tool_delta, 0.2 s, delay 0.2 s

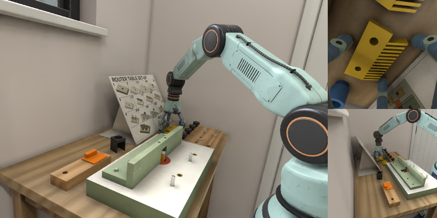R 64 324 952, 0 100 0, -93 0 38, 93, tips 0 -55 146, 47 27 146, -47 28 146. Base. Camera 312, 2 23 97, 99 -10 0

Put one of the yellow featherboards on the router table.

R500500500500500500478t500514500i491495500m509494500
